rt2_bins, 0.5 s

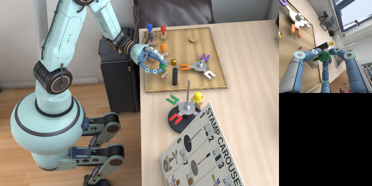R 433 -20 827, 68 -72 -12, -59 -64 50, 25, tips 0 -21 146, 17 9 146, -19 11 146. Base. Camera 252 -887 1644, 6 67 -74, 98 -17 -7

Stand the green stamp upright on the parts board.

0 128 128 118 123 132 128 237 128 128 128 128 128 128 128 128 128 128 128 128
